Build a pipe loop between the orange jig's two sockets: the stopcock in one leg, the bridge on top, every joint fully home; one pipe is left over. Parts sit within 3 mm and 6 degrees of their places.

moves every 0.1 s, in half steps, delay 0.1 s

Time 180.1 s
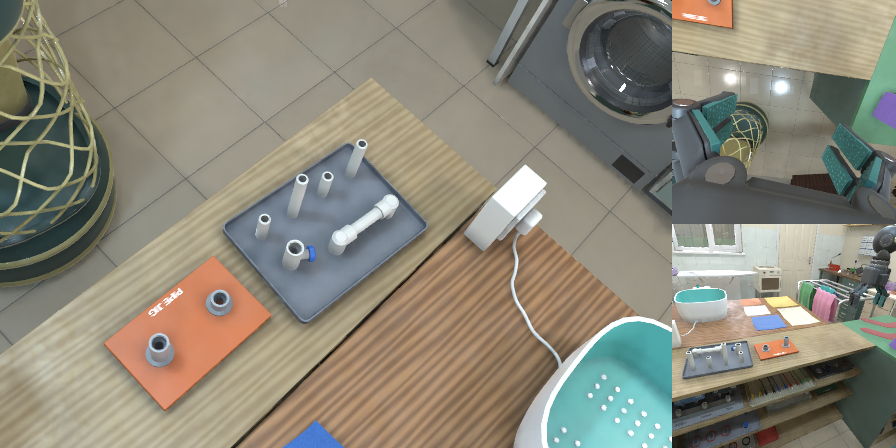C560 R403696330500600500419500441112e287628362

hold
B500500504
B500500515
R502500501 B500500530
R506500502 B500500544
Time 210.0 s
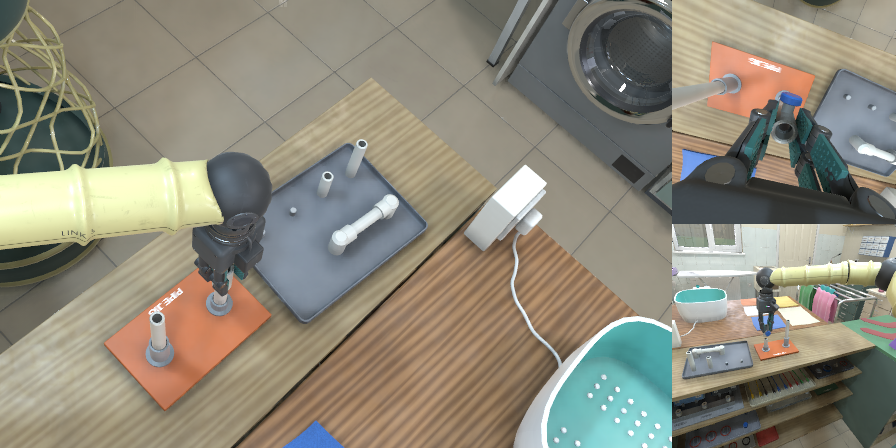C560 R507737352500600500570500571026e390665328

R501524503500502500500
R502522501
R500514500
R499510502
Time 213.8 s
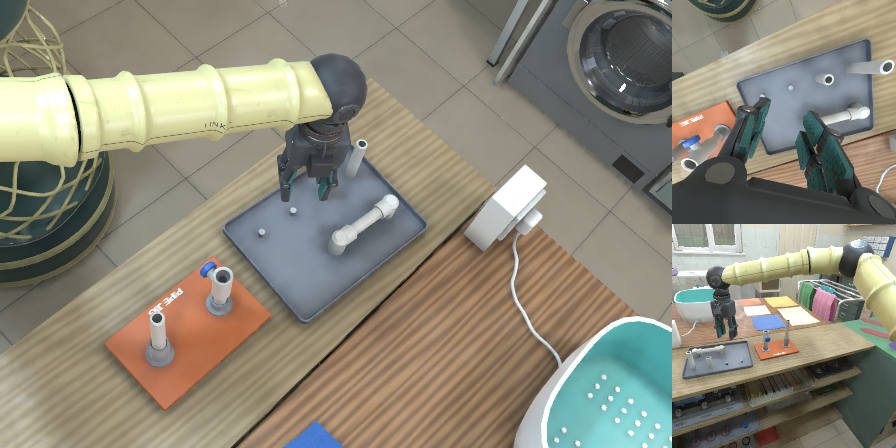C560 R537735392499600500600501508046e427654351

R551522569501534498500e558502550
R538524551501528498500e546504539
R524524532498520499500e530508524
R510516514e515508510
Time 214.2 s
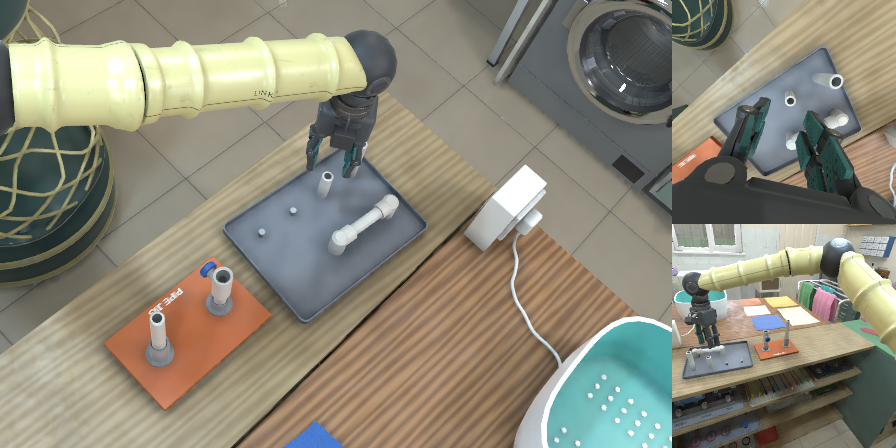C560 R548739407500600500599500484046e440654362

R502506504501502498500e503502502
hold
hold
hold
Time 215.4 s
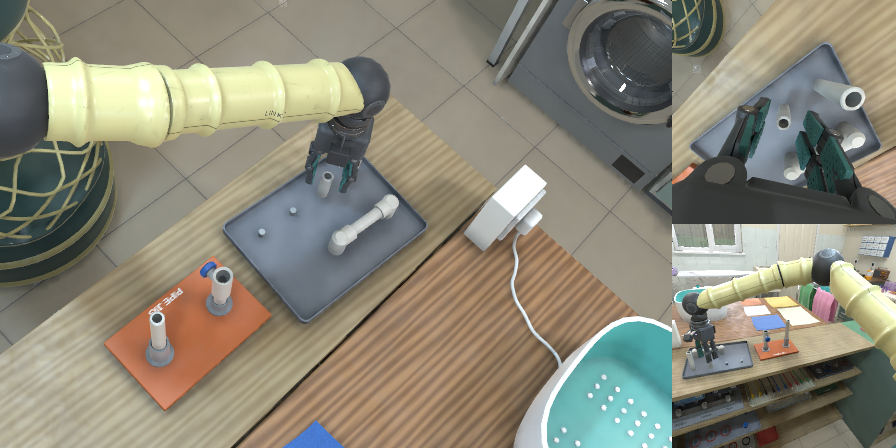C560 R550757409500600500598500480046e445661363

R499530502
R501516503
R500504500
hold
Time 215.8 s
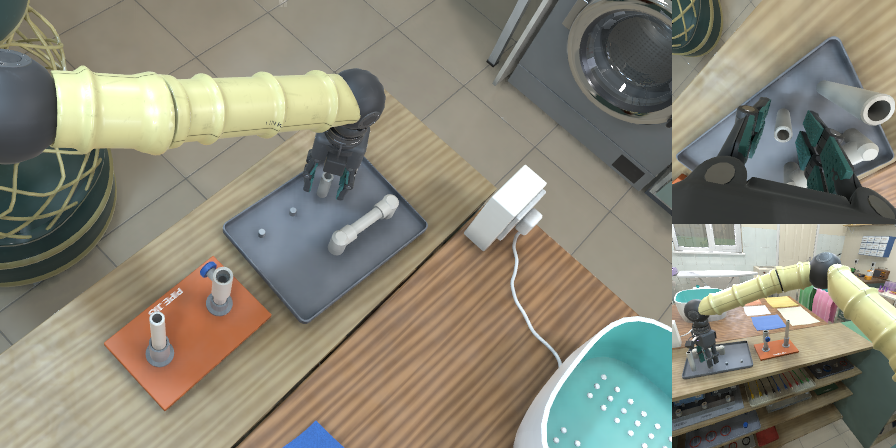C560 R550762409500600500598500480046e446664363

hold
hold
R499500502500500500460
R497498501500500500460
R498498499500500500460
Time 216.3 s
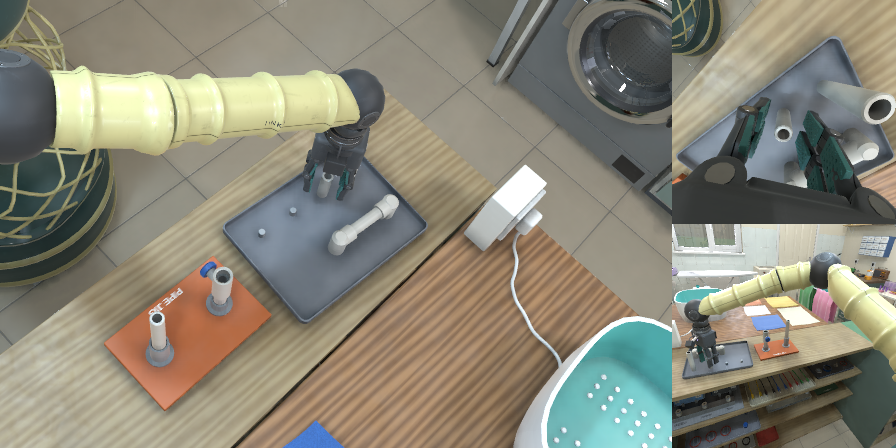C560 R549762409500600500598500480038e446663363

R500500500500500500473
hold
hold
R500480500
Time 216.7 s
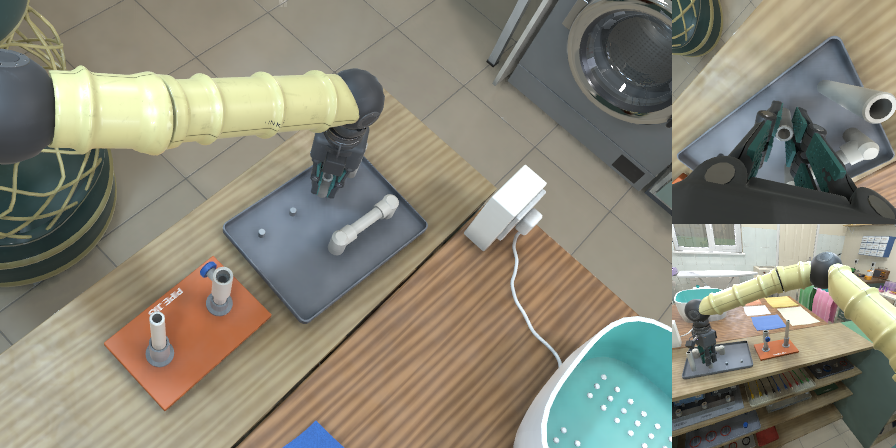C560 R549762409500600500598500480016e446663363

R498458496
R483440479500506500500e472474484
R467434459500512500500e453470469
R457438441500514500500e441468462
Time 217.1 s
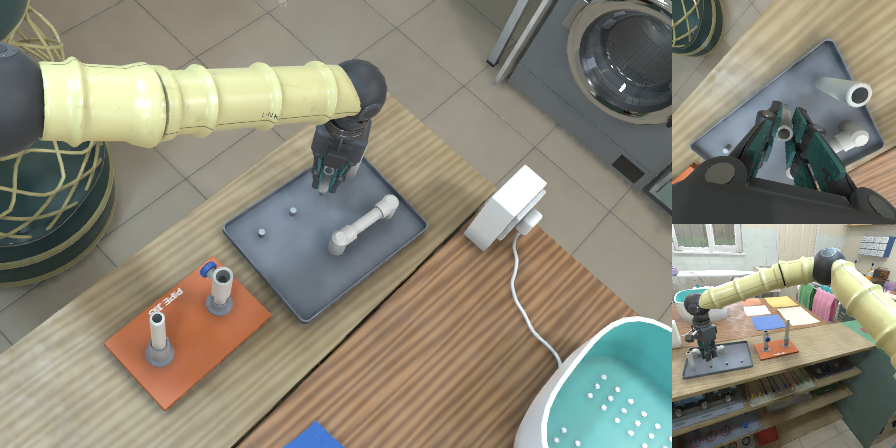C560 R548754407500600500597500478016e442659362

R450450434499516502500e437470461
R447456432501518503500e432474461
R446456429501518503500e431478460
R445456426499516502500e430480461
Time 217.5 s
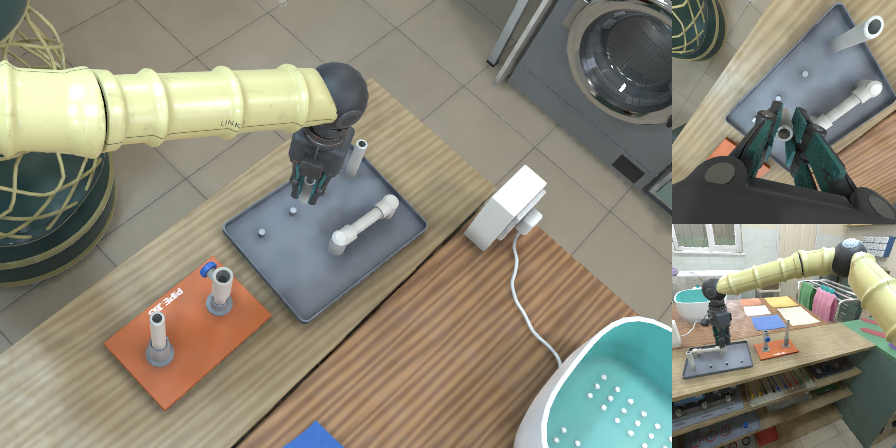C560 R537743393501600500594500466016e428653353

R444458428499516502500e430482464
R446458429500518500500e428484468
R446458429500518500500e429486470
R444458428499518502500e430490471
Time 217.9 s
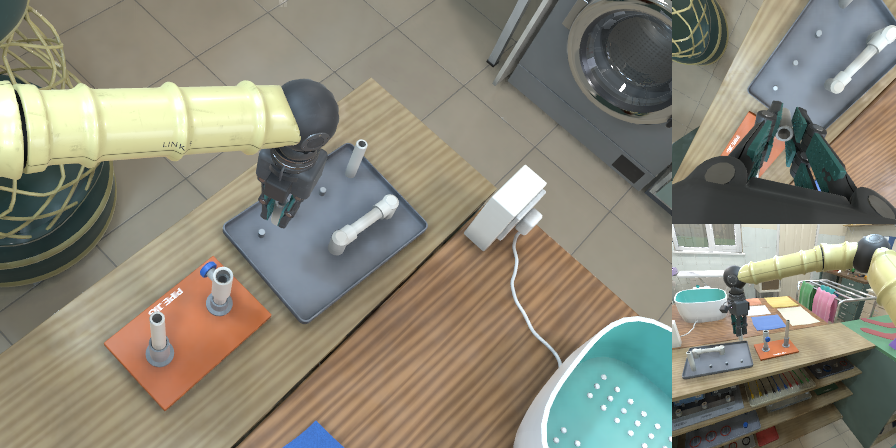C560 R525733377501600500589499454016e412649344

R446460429499518502500e434492474
R446468429501518503500e434496476
R448478430501516503500e439502477
R460500448499512502500e455508481
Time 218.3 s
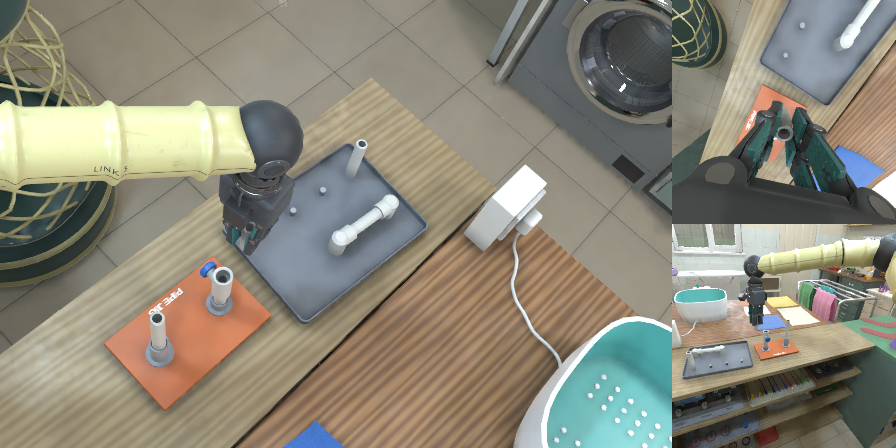C560 R513725361500600500582500442016e396647338

R477518469499510502500
R492518487
hold
R499500502
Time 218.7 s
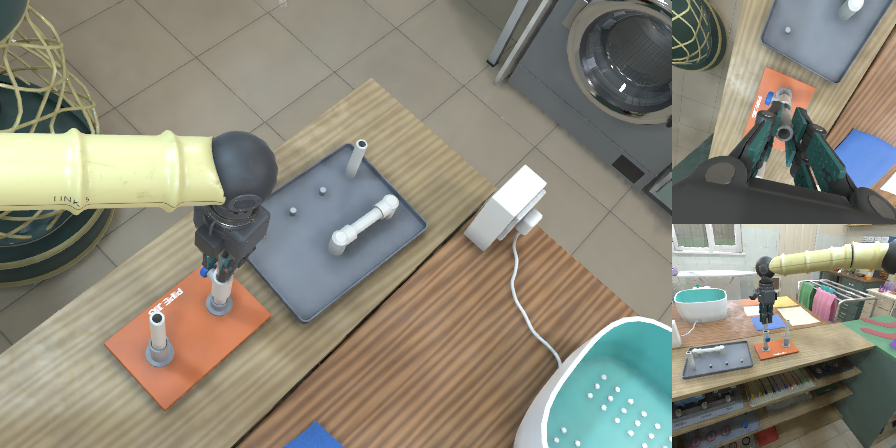C560 R507727352499600500577501437016e390649335

hold
R501500503
hold
hold
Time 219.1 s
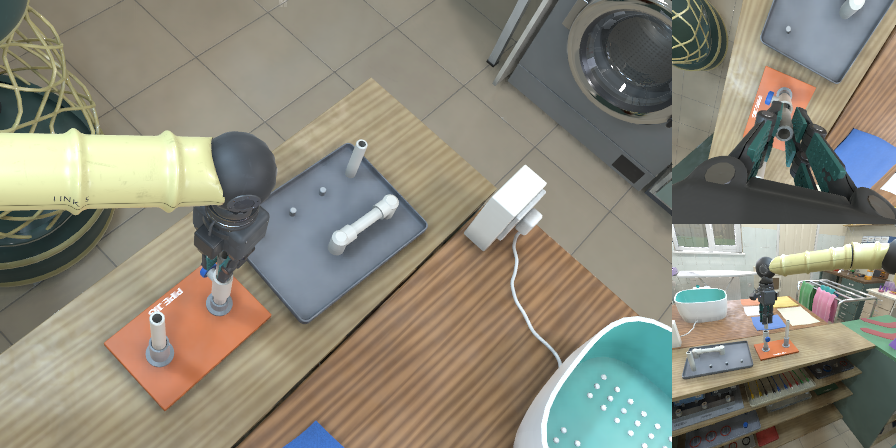C560 R507727353500600500577501437016e390649335

hold
R502510501
R502522501
R502522501
R500514500
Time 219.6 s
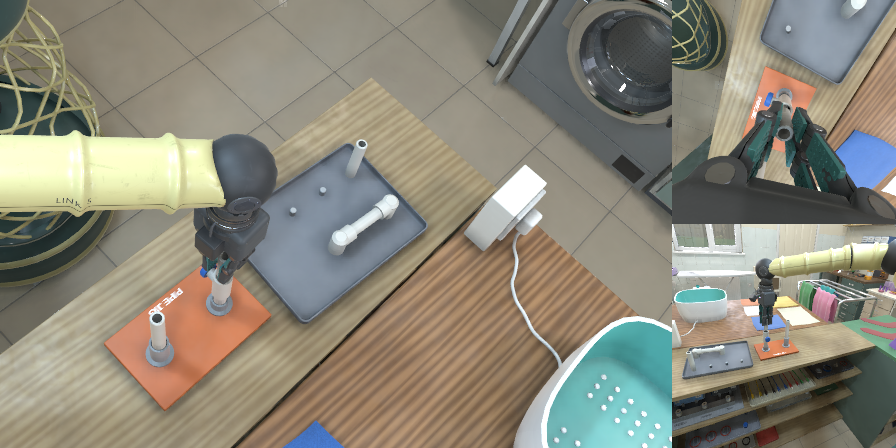C560 R507729353499600500577501437016e390649335

R499508502499500497500
R499510502
R500512500
R502516501
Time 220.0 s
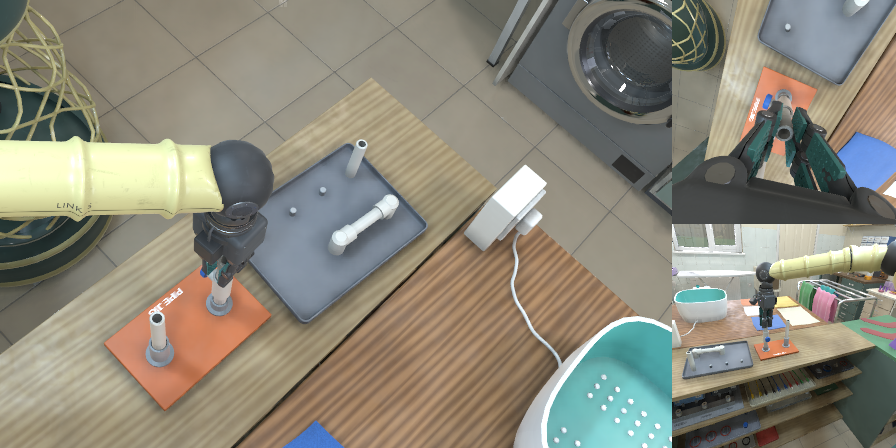C560 R507732353501600500577500437016e390650334

R501516503
R499512502
R500506500
hold
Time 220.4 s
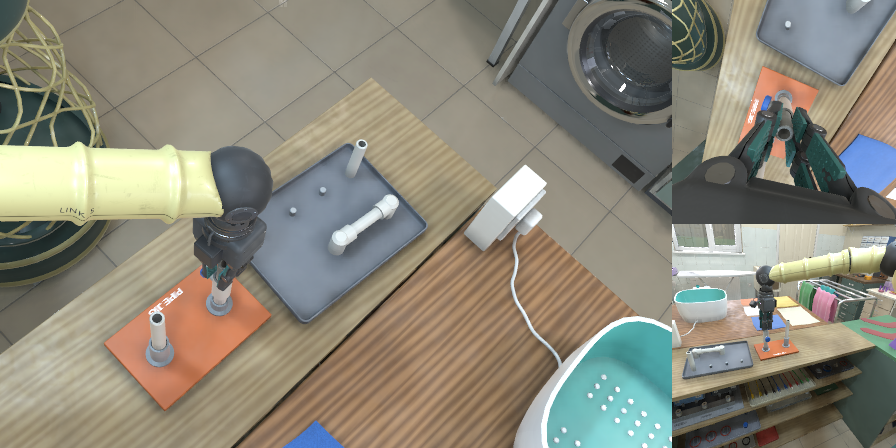C560 R507735353501600500577499437016e391651334

hold
R500502500
R502500501500500500530
R502498501
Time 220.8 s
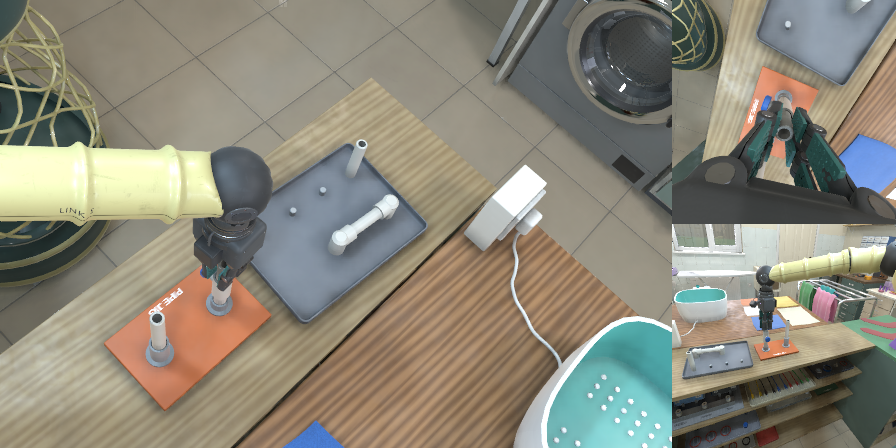C560 R507735353500600500577500437016e391651334

Re499506497
hold
hold
hold
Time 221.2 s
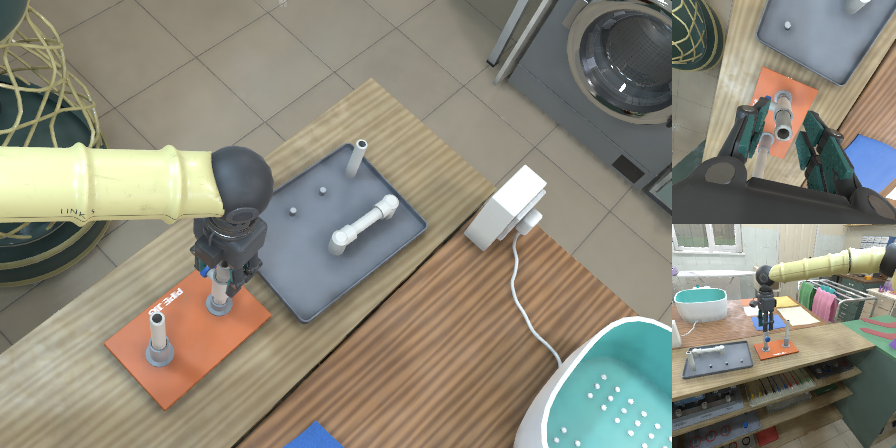C560 R507735353500600500577500437046e391652334

hold
hold
R499478502
R502454504500500500504
R521436516500502500500
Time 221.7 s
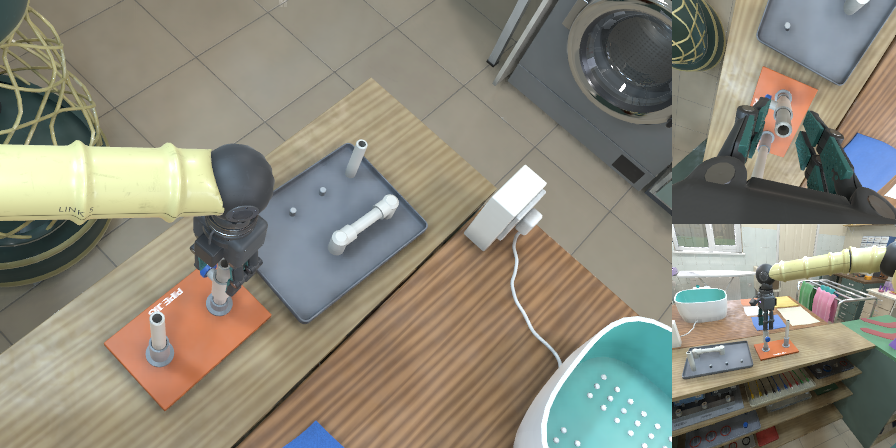C560 R507732353501600500577500437046e391651334

R543438530499504502500e540474526
R565474543499506502500e566486531
R579514551500506500500e584496536
R580536552500508500500e588506538
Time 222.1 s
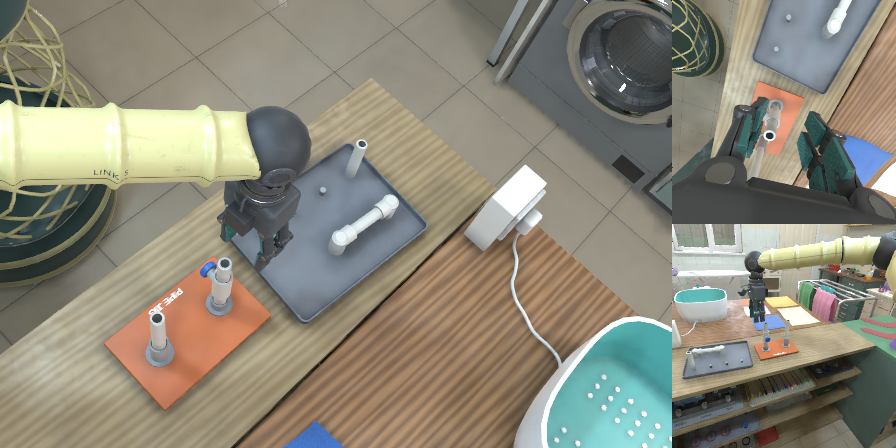C560 R518723360500600500575500434050e399646339

R580540552500508500500e588512538
R582542553500506500500e588516541
R583546556499506497500e587520542
R581548555499506497500e583526545
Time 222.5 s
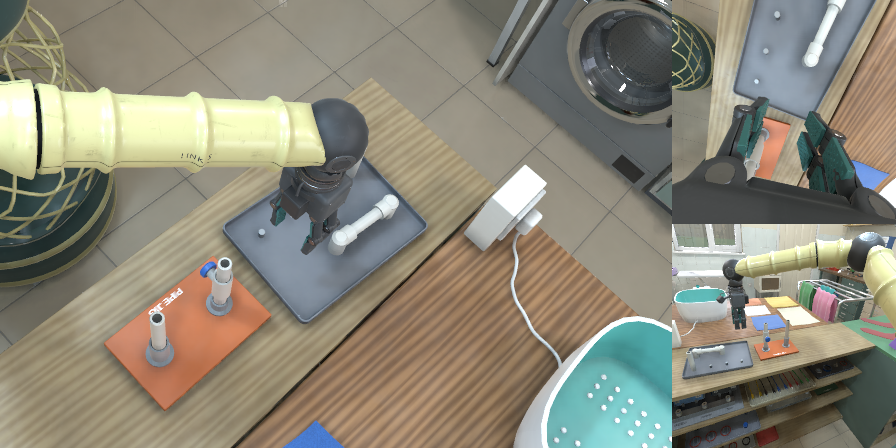C560 R536731371499600500572501430050e418648348

R580546552499508497500e584528547
R580546552498508499500e582532551
R580548552500506500500
R575554549501506498500
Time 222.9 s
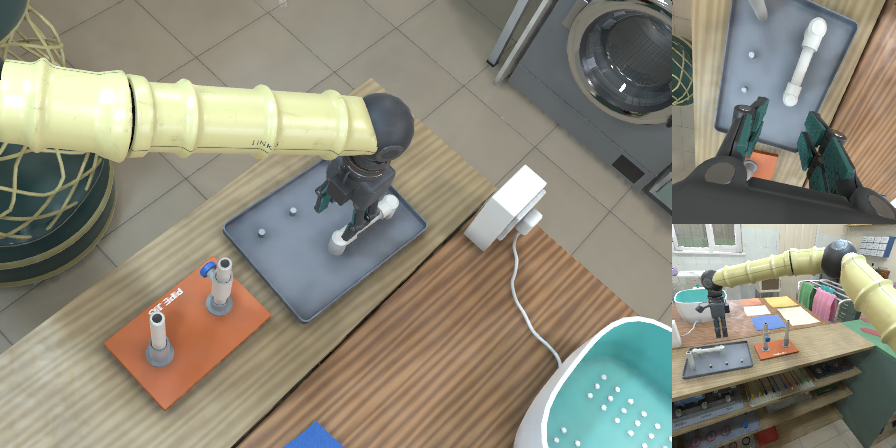C560 R554742383499600500568501426050e437654359

R565560543499508497500
R545558529
R525548516499504497500e526530515
R508528505e509518501
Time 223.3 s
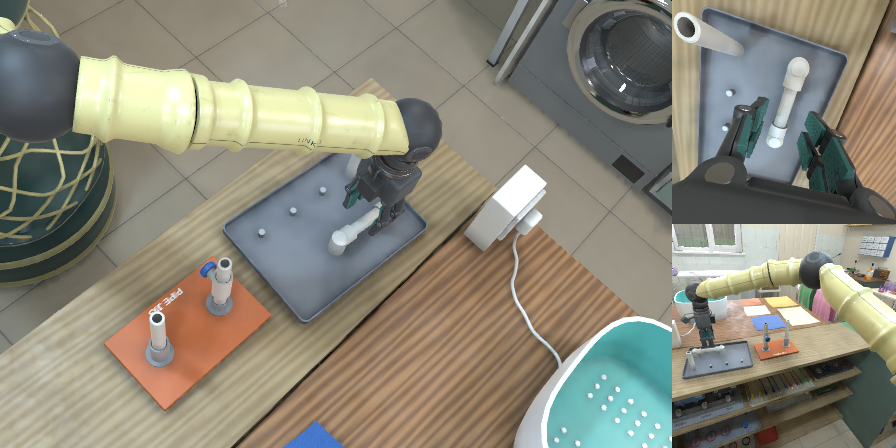C560 R566754391499600500565501424050e452663370

Re502508497
hold
hold
hold
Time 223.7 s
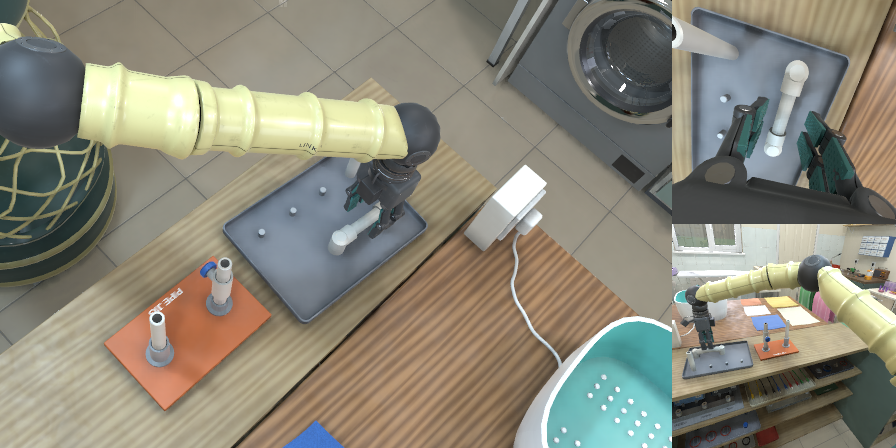C560 R567756391500600500564500423050e453666370

hold
hold
R502518501
R501536503
R501544503500498500500
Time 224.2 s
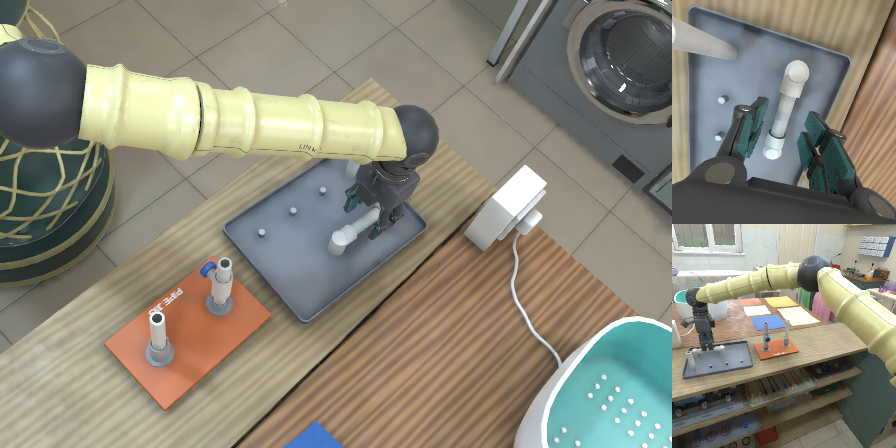C560 R567759391500600500564500423050e453666370

R499538502
R499522502
R500506500
hold
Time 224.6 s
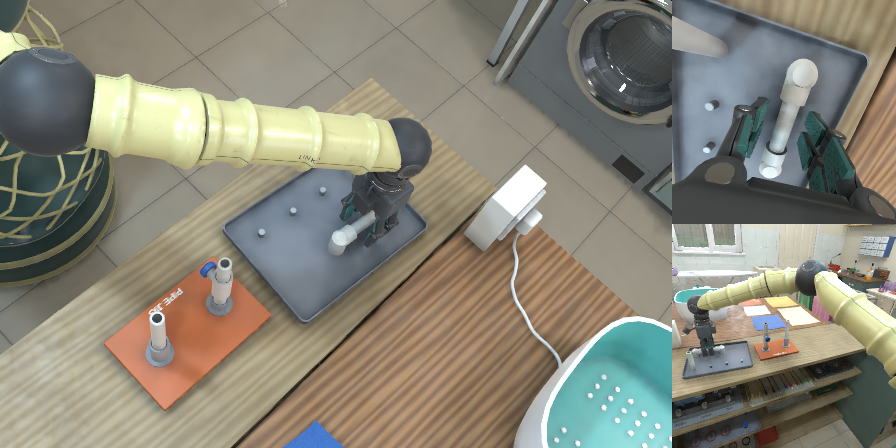C560 R567765392500600500565500424050e455670370

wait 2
R500498500500500500460
R500498500500500500460
R500500500500500500460
R499500502500500500473
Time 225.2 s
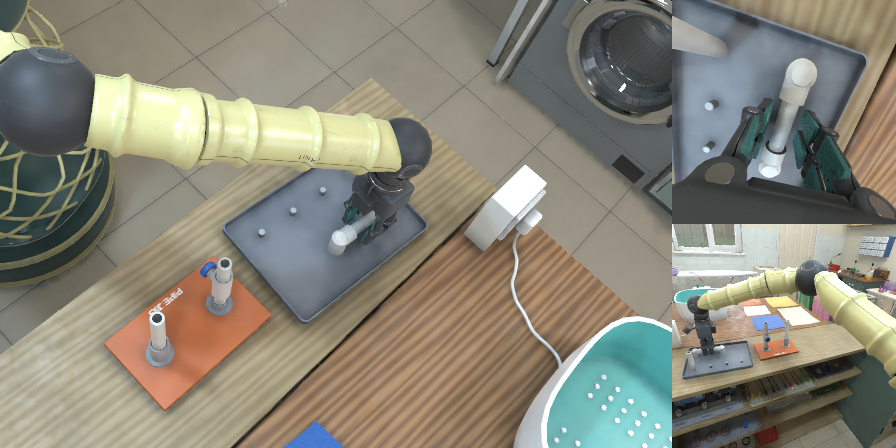C560 R567765392500600500565500424026e455670370

hold
hold
R500500500
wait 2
R500478500
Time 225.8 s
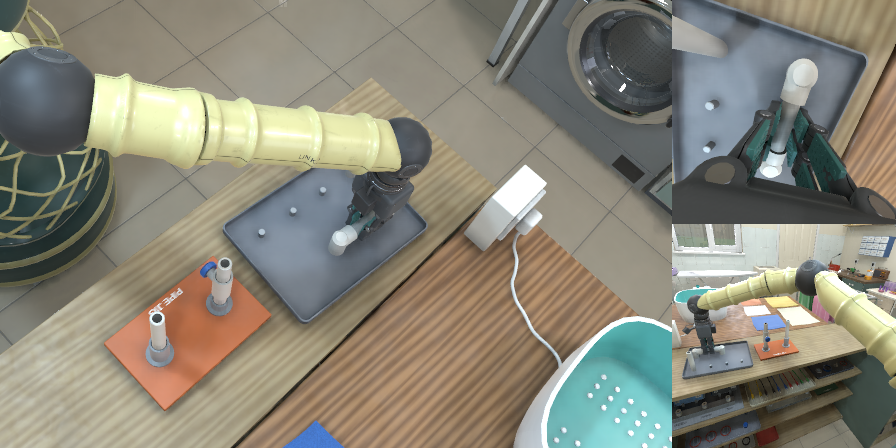C560 R567765392500600500565500424019e455669370

R500452500e493480500
R499424502e488470500
R499408502e486462503
R498398499500498500500e485456505
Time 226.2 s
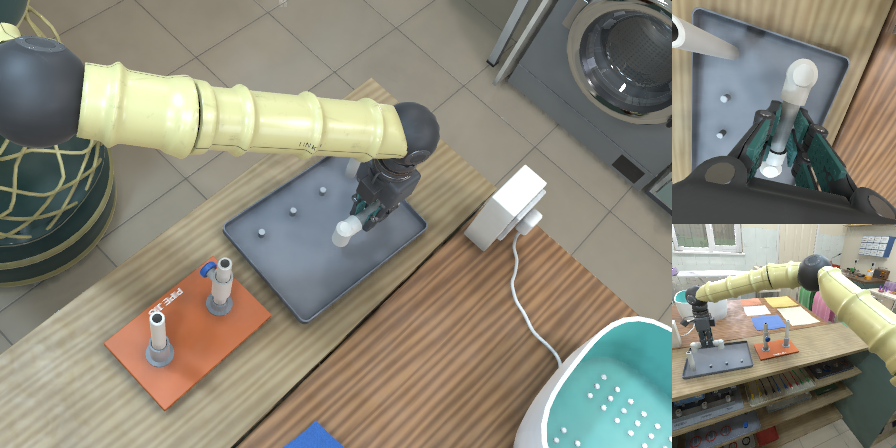C560 R567753392501600500565500424019e453665370

R492400495e480456501
R473406483499498502500e466452490
R453418469499496502500e451454473
R437436457
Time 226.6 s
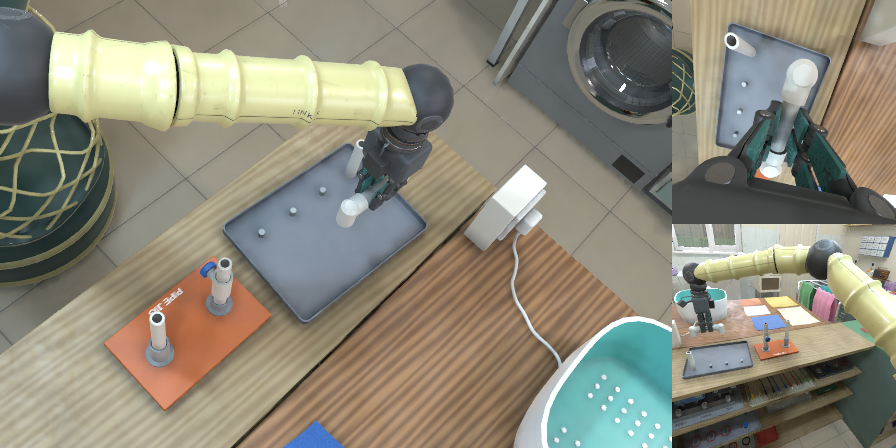C560 R561730388500600499566499425019e444652367

R428454449502498501500
R422466444502498501500
R417472444e419482445
R416476443499498502500e418488447
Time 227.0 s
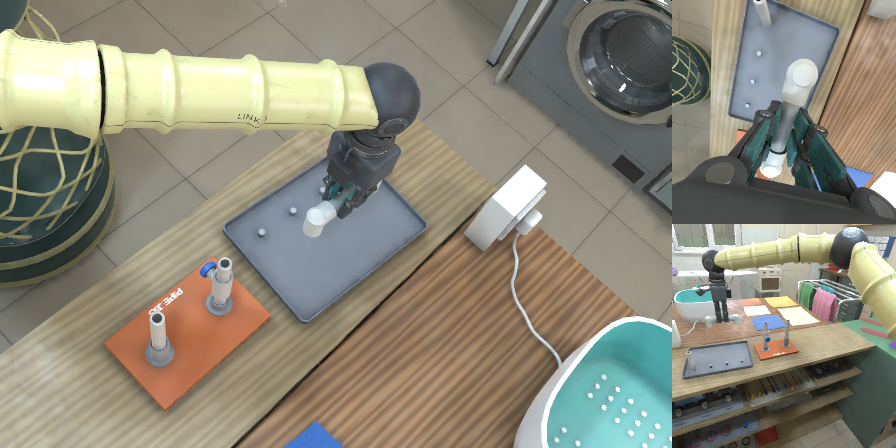C560 R547722377501600500567499426019e431646359

R417478441501496503500e417488451
R418476442e418490454
R417474444e416492457
R417476444499498502500e415496459
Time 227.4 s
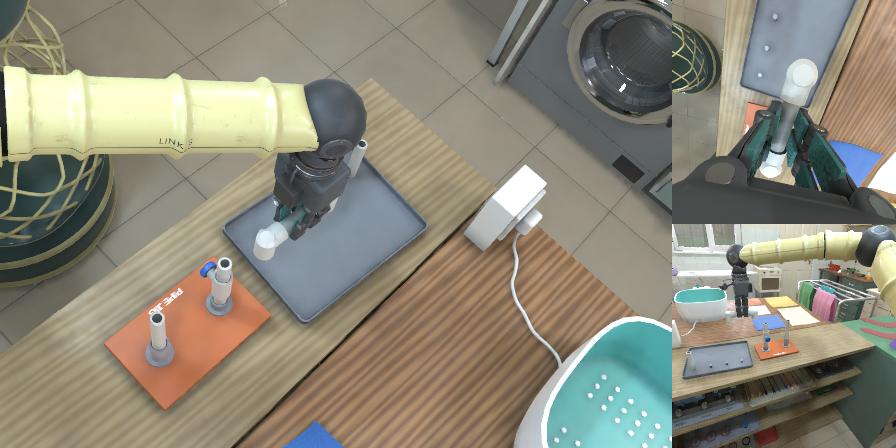C560 R529717365500600500568500427019e413644348

R418476442499496502500e414500463
R417478441e413502465
R417482444e415508466
R419498445500498500500
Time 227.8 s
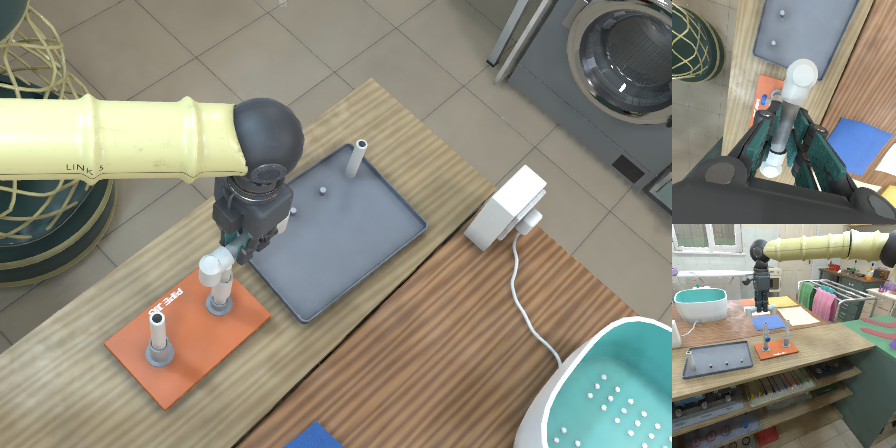C560 R510711352501600500570499428019e393643339

R426518449
R451534466501498503500
R478538483
R495528497
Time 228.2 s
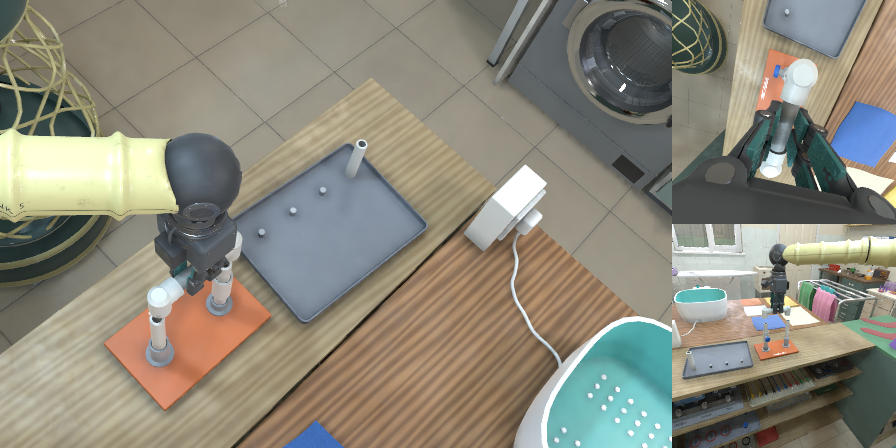C560 R497716342500600500571500429019e378647333

R497508501
hold
hold
R503500502
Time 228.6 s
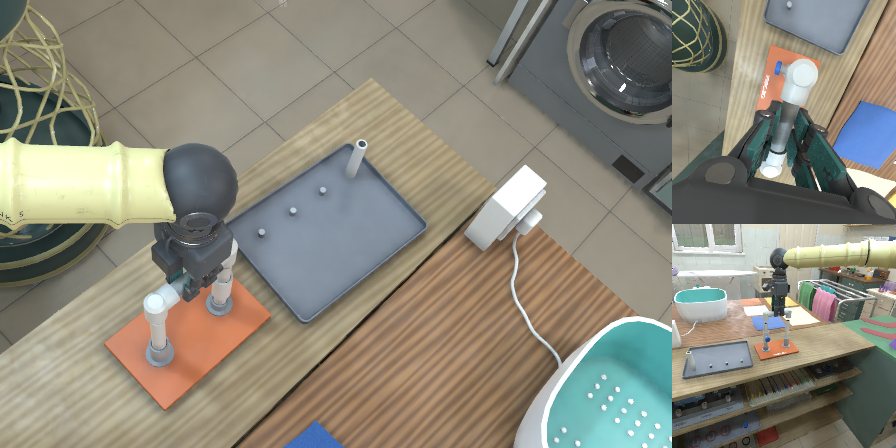C560 R496718342500600500571500429019e377648332

hold
R501498503
hold
R499500502
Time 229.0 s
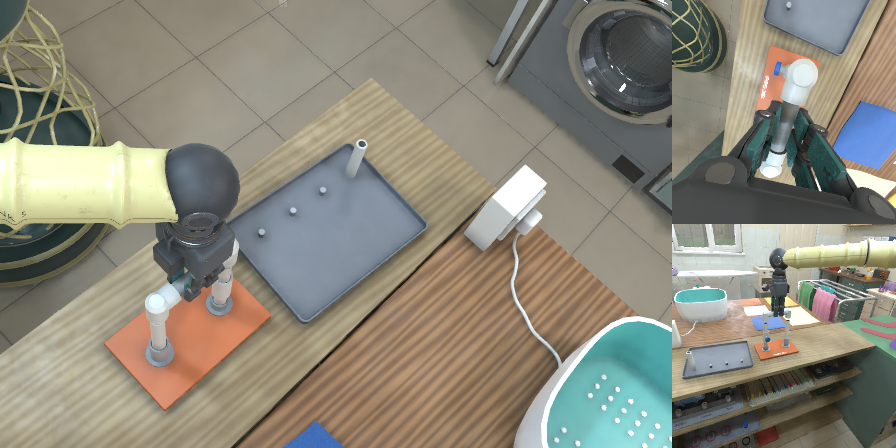C560 R497718342500600500571500429019e377648332

R499510502e499510494
R499520502
R500520500
R500512500
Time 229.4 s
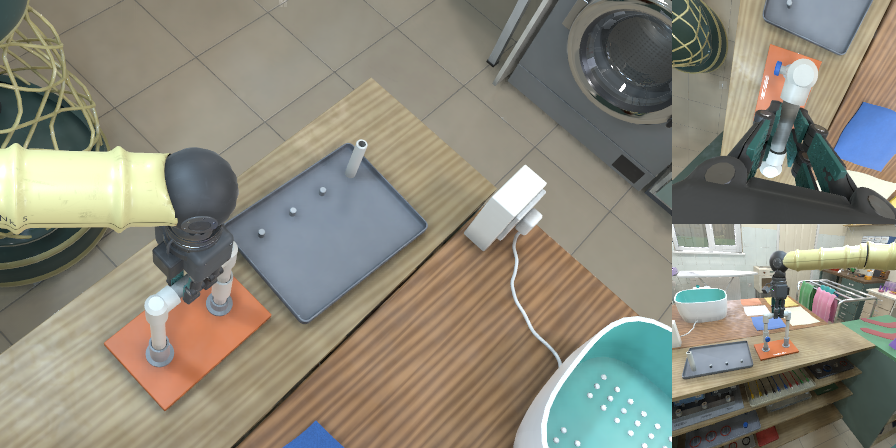C560 R496722342500600500571500429019e378650331

R501508503
R501510503
R501514503
R499516502
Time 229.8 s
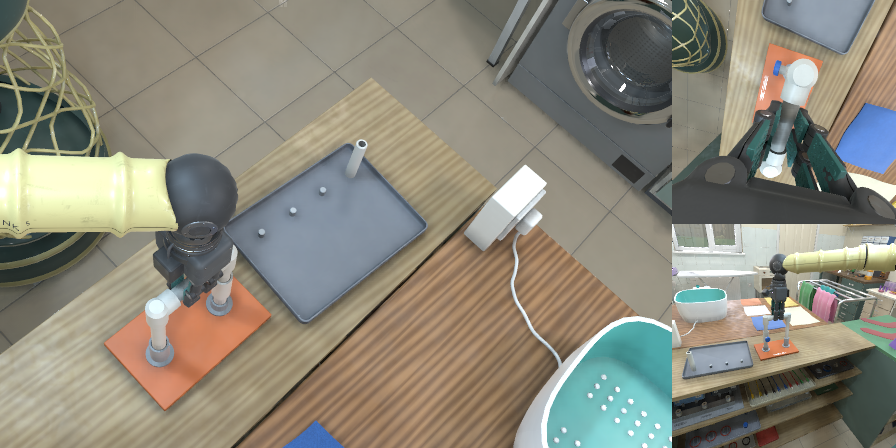C560 R497724342500600500571500429019e378650331

R499516502
R500512500
R500506500
hold
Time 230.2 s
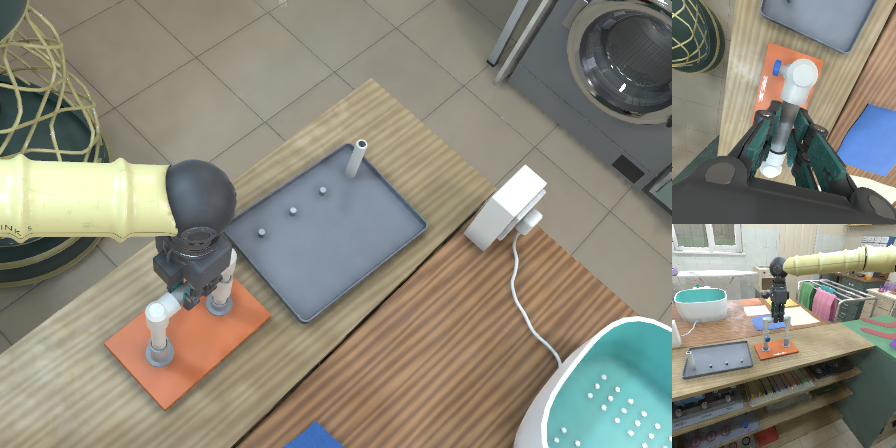C560 R496726342500600500571500429019e378651331

hold
R499502502
R499500502500500500531
hold
R501498503
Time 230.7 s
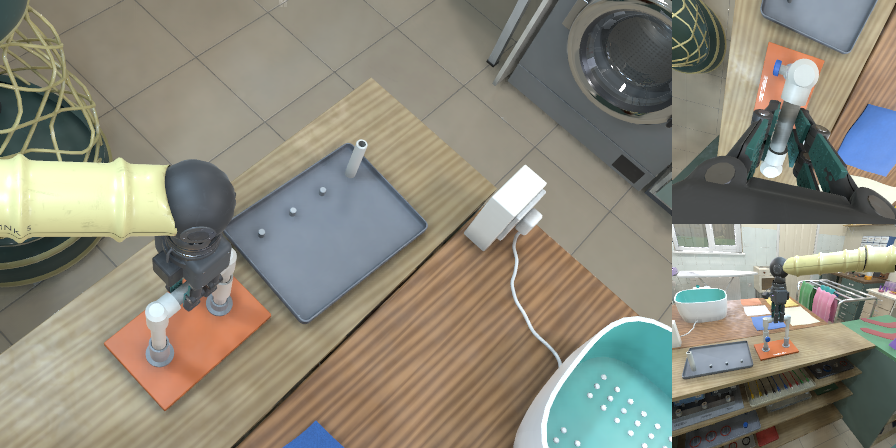C560 R496727342500600500571500429031e378651331

hold
hold
R500498500
hold
hold
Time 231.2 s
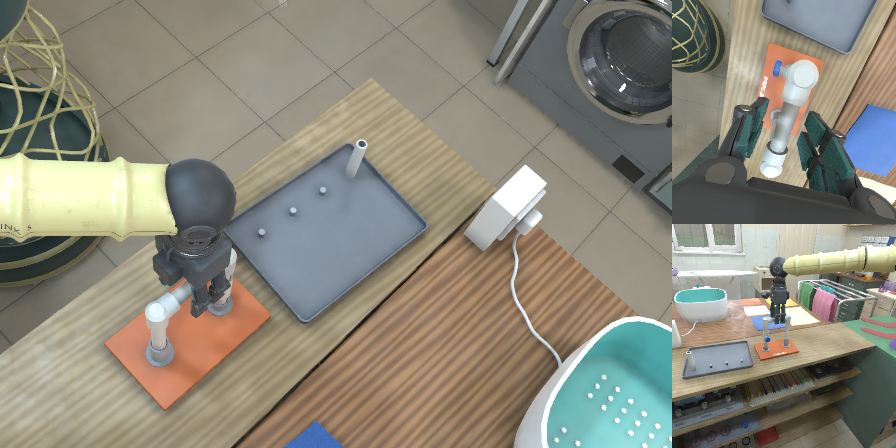C560 R496726342500600500571500429050e378651331

hold
R499480502
R499458502500500500540e495492504
R498434506500500500540e493484507
